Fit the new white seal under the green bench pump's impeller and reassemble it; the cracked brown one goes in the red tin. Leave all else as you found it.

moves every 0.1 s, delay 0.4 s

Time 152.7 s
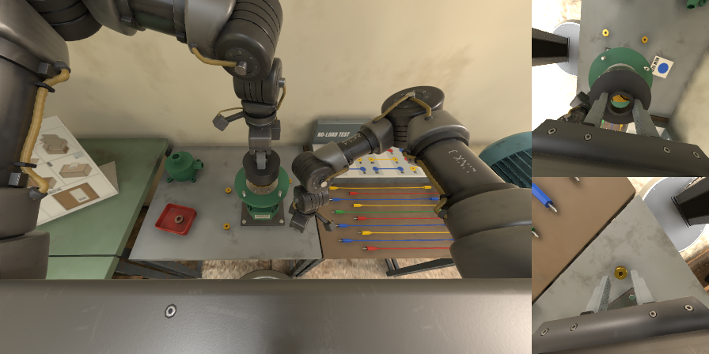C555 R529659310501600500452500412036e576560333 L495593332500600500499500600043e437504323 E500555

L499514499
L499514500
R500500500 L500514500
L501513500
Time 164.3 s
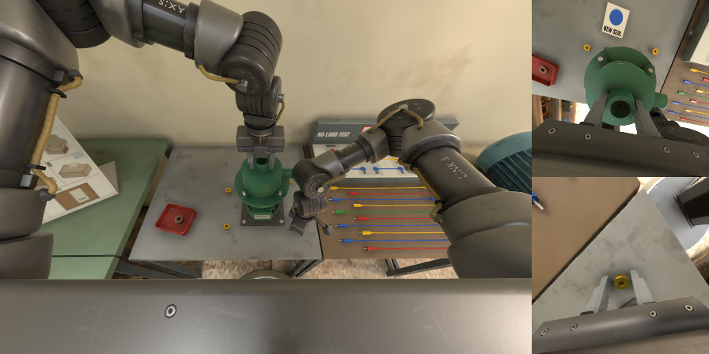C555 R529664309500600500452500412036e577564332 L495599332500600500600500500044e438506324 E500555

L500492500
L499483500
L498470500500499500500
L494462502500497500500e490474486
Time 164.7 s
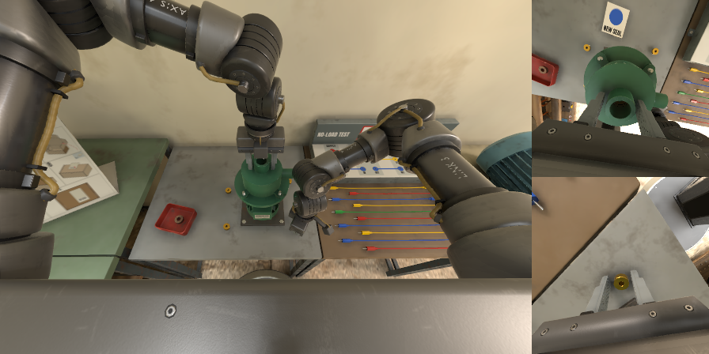C555 R529664309500600500452500412036e576564332 L495600332500600500600500500054e438506324 E500555

L479469509500492500500e479479488
L464482516500486500500e468490493
L456492520500482500500
L456499520499482500500
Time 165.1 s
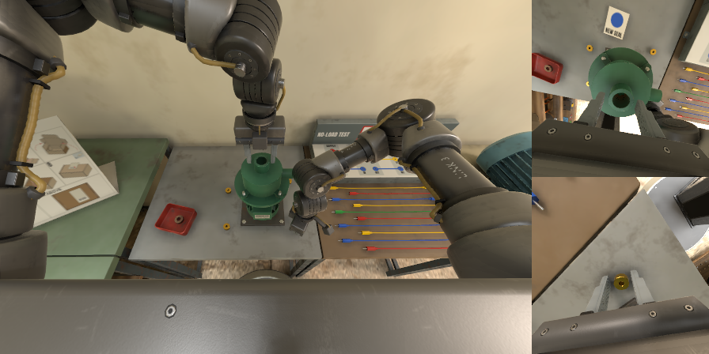C555 R529664309500600500452500412036e576564332 L494588333500600500600500502054e436498320 E500555

L459504518500482500500
L463508517500482500500
L469514514500482500500
L474520512500482501500
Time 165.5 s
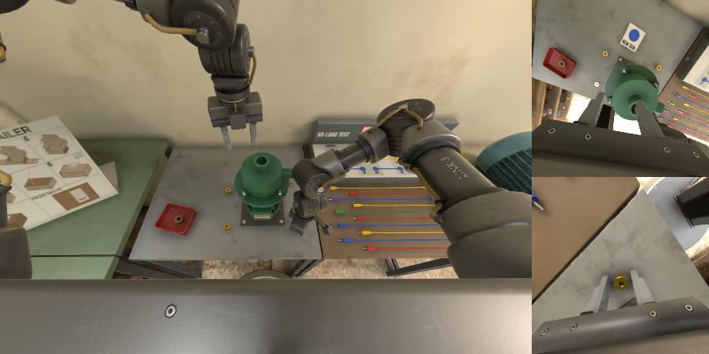C555 R529664309500600500452500412036e577564332 L479583339500600500597500522054e425496318 E500555

L480527509500481501500
L486533507501481500500e490521508
L492539504501482500500e494525510
L496544501500482500500e498530513
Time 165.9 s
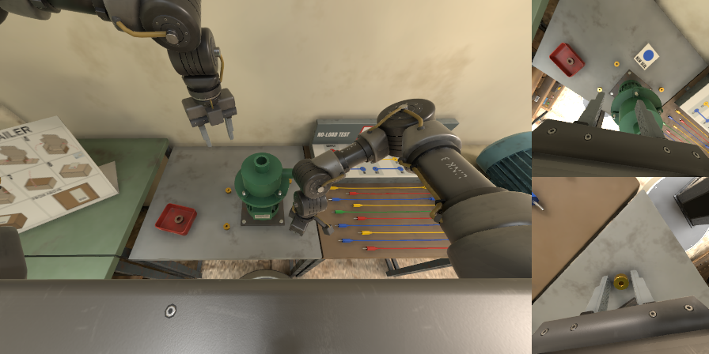C555 R529664309500600500452500412036e577564332 L464588346501600500588500548054e412501319 E500555

L499547500500482500500e500532513
L500548500500482500500
L500548500500482500500
L500548500500483500500
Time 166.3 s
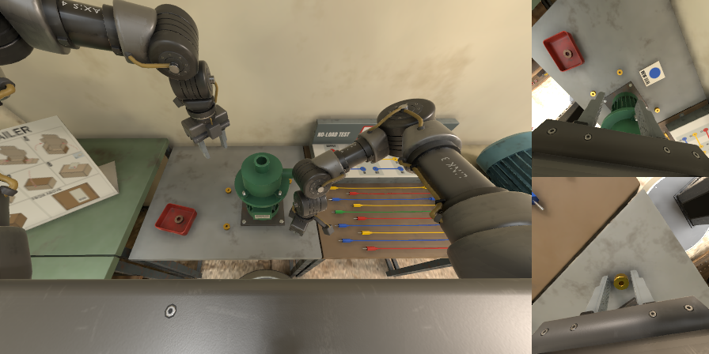C555 R529663309500600500452500412036e577564332 L459603349500600500571500570054e407510322 E500555

L500547500501487500500
L500545500501492500500
L500544500e506530505
L500542499500499500500e508528504
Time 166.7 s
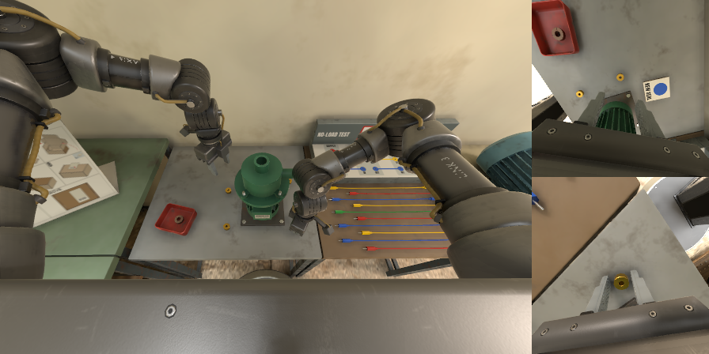C555 R529664309500600500452500412036e577564332 L459624349500600499550500587054e408525328 E500555

L500537499
L500531500
L500518500
hold
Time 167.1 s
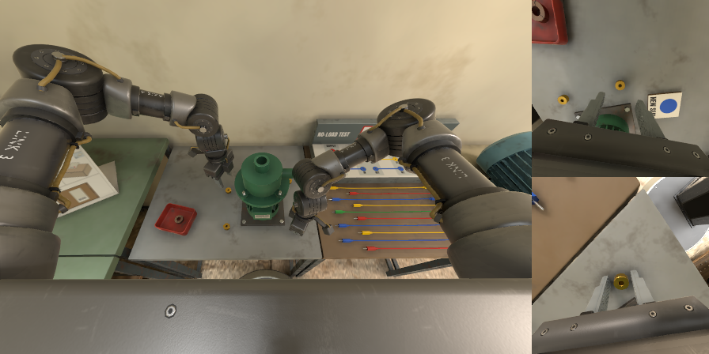C555 R529663309500600500452500412036e577564332 L459644349500600500540500592054e410540331 E500555

L500499500
hold
L500502500500500500482
L498510501
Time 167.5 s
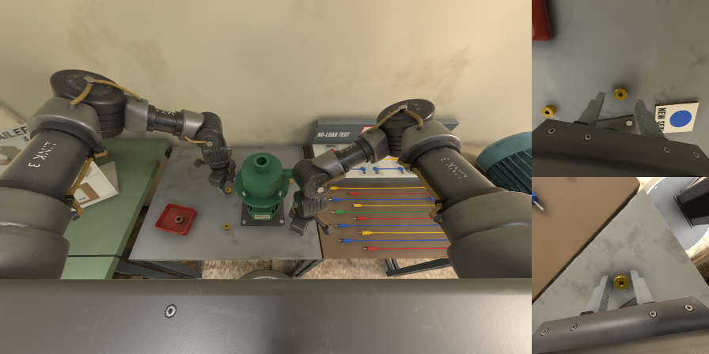C555 R529664309501600500452500412036e577564332 L459655348500600500540500592054e412550331 E500555

L497519501
L498520500
L499515500
L500508499
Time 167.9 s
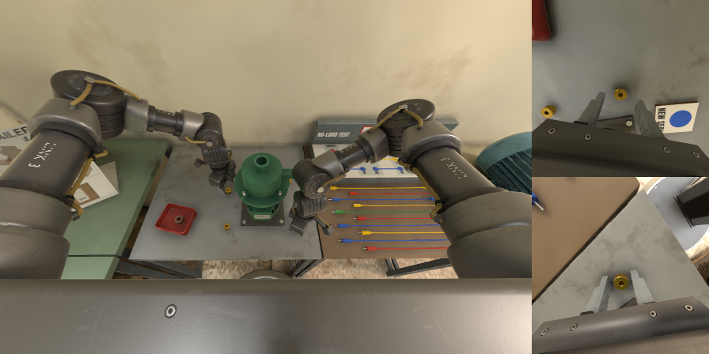C555 R529664309500600500452500412036e577564332 L459656349500600500540500592050e412550332 E500555

hold
hold
hold
hold
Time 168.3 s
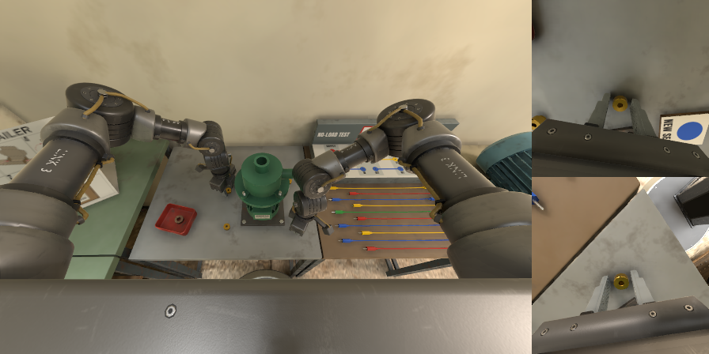C555 R529664309500600500452500412036e577564332 L458663349500600500540500592036e413556331 E500555

R500500500500500500464 L500500500500500500464
hold
hold
hold
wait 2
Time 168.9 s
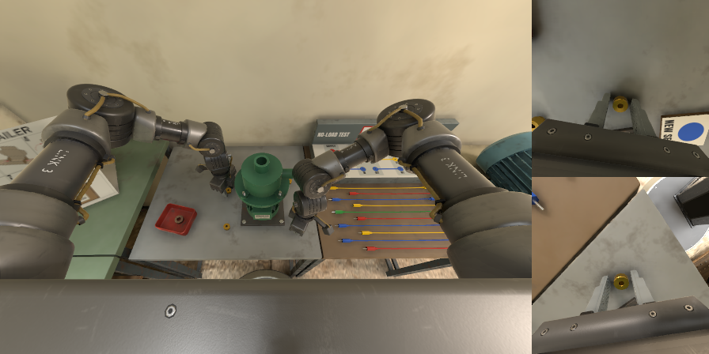C555 R529664309500600500452500412034e577564332 L458664349500600500540500592036e413556331 E500555

R500496500 L500495500
R500488500 L500488500
R500476500 L500476500
R500464499 L500463500e495470500
R500454499 L500453500
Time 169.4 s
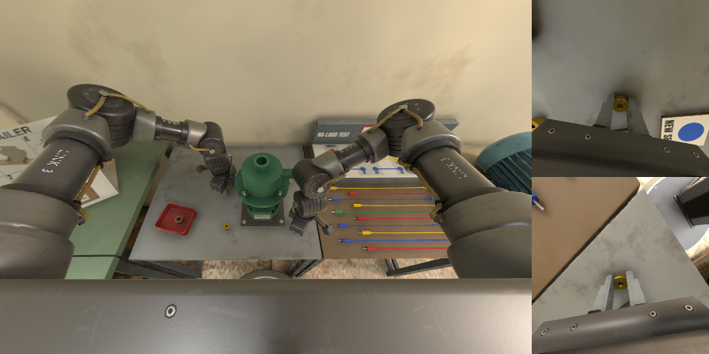C555 R529663309500600500452500412022e577564332 L458663349500600500540500592022e413556331 E500555

R500449499 L500448499
R500447500e502448499 L500446499
R500448500e504448496 L500447500500502500500
R499448500e504450492 L500447500500504500500
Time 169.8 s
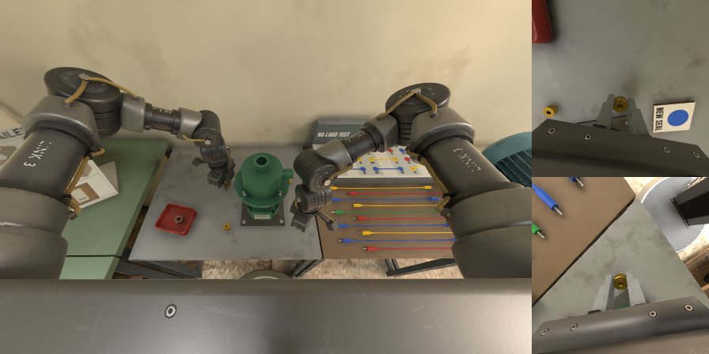C555 R529651309500600500452501412022e577556333 L458651349500600500540500592022e411549331 E500555

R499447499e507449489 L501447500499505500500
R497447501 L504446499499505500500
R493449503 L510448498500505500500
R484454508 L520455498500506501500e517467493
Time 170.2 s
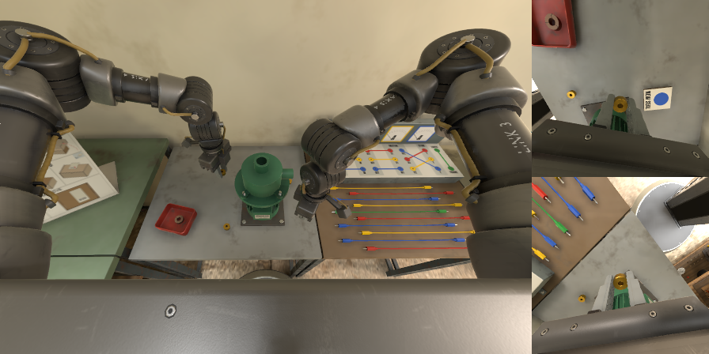C555 R529629309500600501452501412022e578535332 L458628349500600501542499591022e408532329 E500555

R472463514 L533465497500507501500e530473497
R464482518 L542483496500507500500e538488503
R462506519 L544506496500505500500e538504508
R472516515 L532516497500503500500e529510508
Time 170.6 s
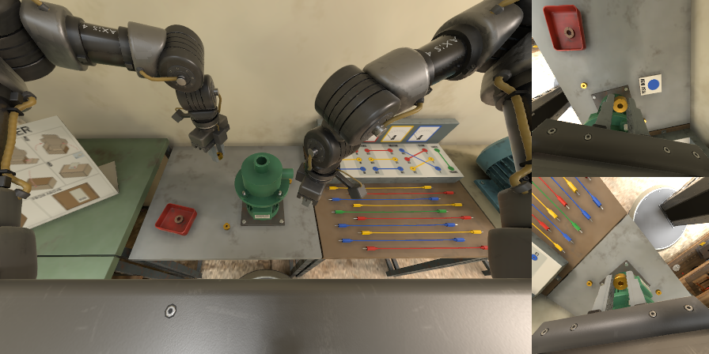C555 R527606310500600501452501412022e580514327 L461605349500600500549499587022e407517325 E500555

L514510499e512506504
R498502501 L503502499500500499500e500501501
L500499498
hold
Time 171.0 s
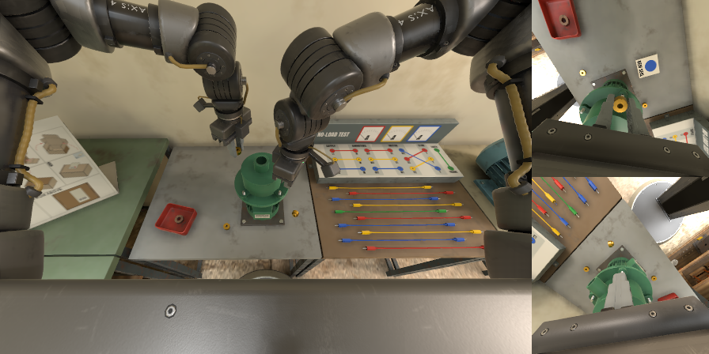C555 R511602318501600500452500412000e567510326 L479602346499600500557500582022e425512326 E500555

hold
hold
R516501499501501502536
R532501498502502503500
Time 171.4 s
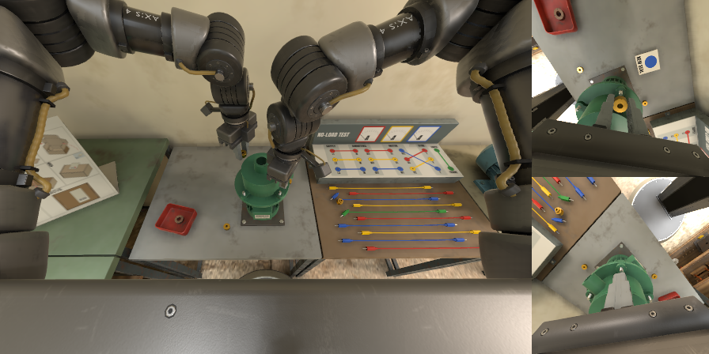C555 R510603318501600500452501412000e566511327 L480603346500600500557500582022e425512327 E500555

R544503498502502504500
R549505499503502505500
R549509501504503506500
R547512504504503507500e565517481
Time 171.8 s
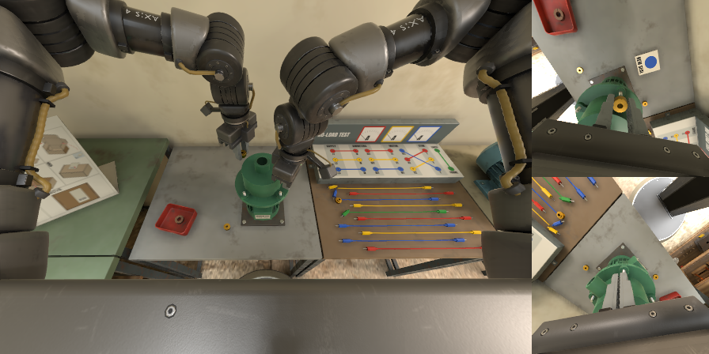C555 R517603318498600502450501413016e575511326 L480603346500600500557500582022e425512327 E500555

R545516509504503507500
R543519512505503507500
R544522511505503508500
R543524507506503508500
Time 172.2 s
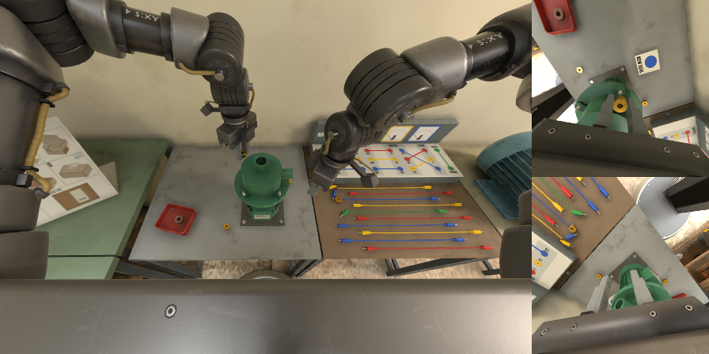C555 R535606318491599507447501415036e594515323 L479603346500600500557500582022e425512327 E500555

R542525500506503508500
R541526496506503508500
R537529500506504508500
R532534506507503508500
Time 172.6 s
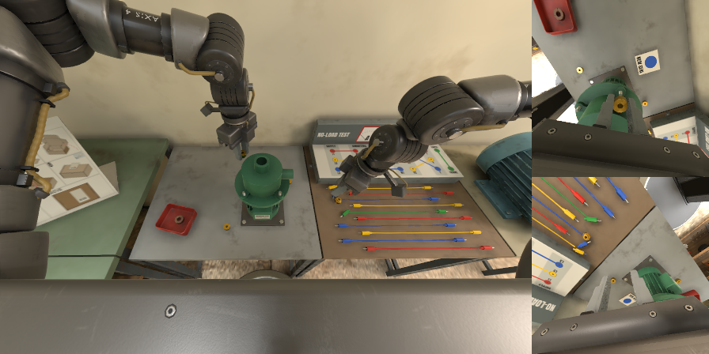C555 R556616323478596515443500418036e629532305 L479603346500600500557500582022e425512327 E500555

R524540513506503508500e520527461
R516542518506503507500e509521479
R507542520505502505500
R501540518505502504500
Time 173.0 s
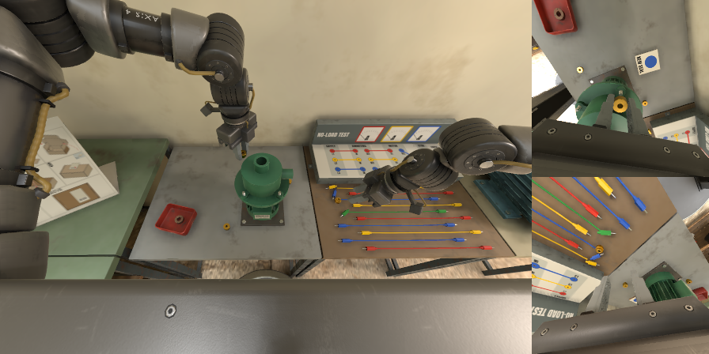C555 R571627323469592524440500420036e645545287 L479603346500600500557500582022e425513327 E500555

R497534516504501504500
R496526513503501504500
R497515508
hold
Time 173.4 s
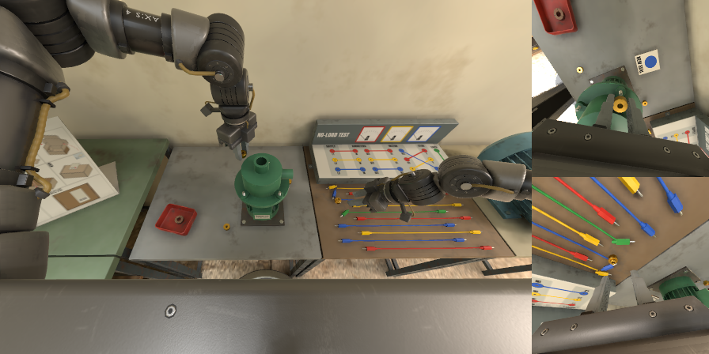C555 R577646330462587532437500422036e650555277 L479603346500600500557500582022e425513327 E500555

hold
hold
hold
R499500500
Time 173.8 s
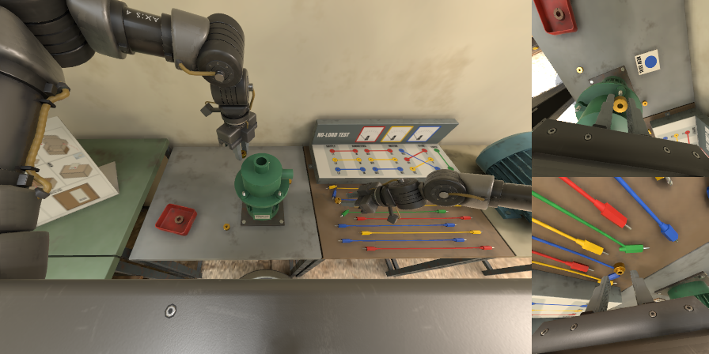C555 R577655334459584535436501423036e648562279 L479603346500600500557500582022e425513327 E500555

R498500500
hold
hold
hold
R497507503500509500500
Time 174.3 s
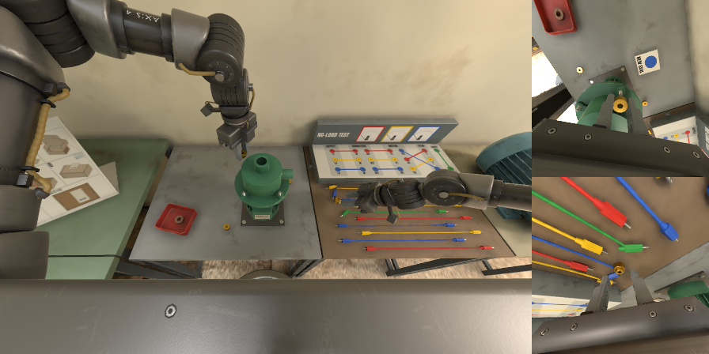C555 R576655334459584535436501423036e648562279 L479603346500600500557500582022e425513327 E500555

R495514506500517500500
R494517507500514500500
R494515508500507500500
R495512506500503500500
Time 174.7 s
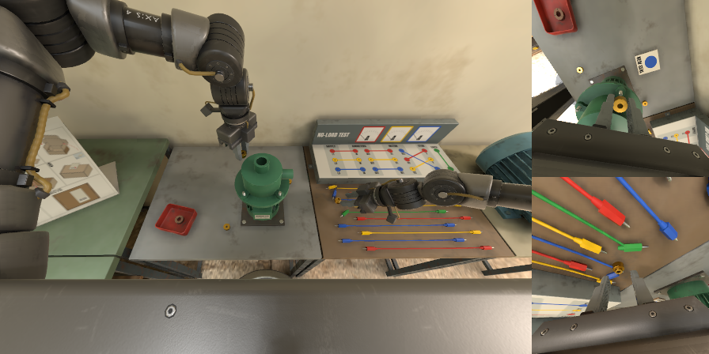C555 R576655335459584536435501424036e647563280 L479603346500600500557500582022e425513327 E500555

R497509504
R498505502e497502505
Re499499503
hold
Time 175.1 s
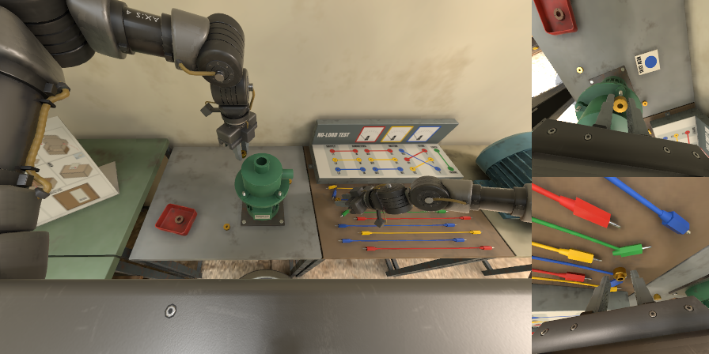C555 R574662337466584542423500436036e645568284 L479603346500600500557500582022e425513327 E500555

hold
R500500500500500500464
hold
hold
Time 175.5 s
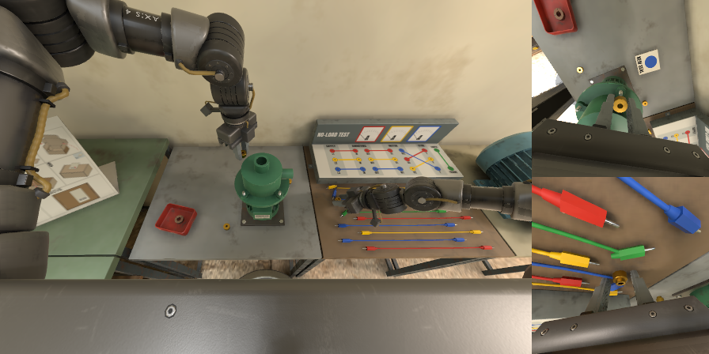C555 R573663339466584542422500437036e643569286 L479603346500600500557500582022e425512327 E500555

hold
R500498500
R500489500
R499479500500499500500
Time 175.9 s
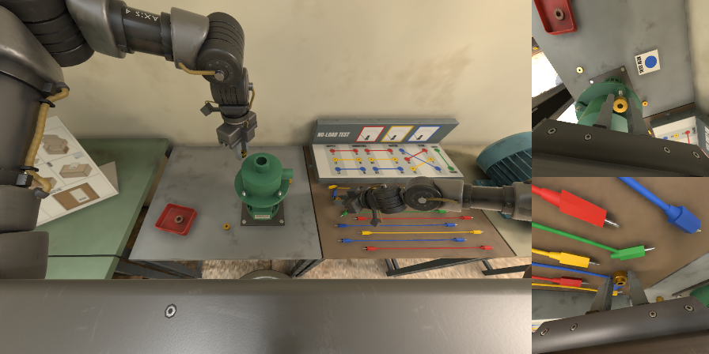C555 R573663339466584542422500437024e643569286 L479603346500600500557500582022e425512327 E500555

R497475497499492498500
R494477495497483496500
R492484492495474494500e494482515
R491492490494468492500e489482523
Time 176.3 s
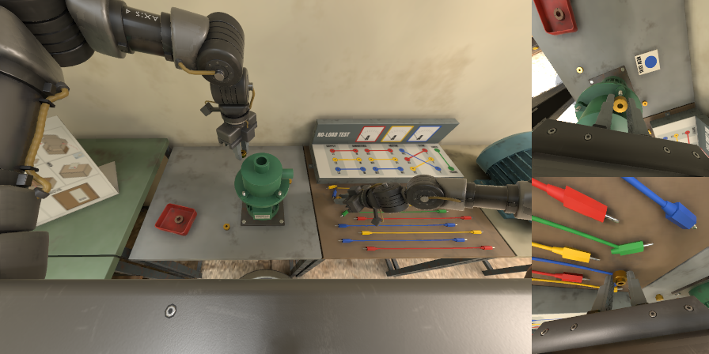C555 R573659338466584542423500437023e644566285 L479603346500600500557500582022e425512327 E500555

R492497490494465491500e483484529
R492498489495463490500
R492499489497463489500
R493499490499464489500
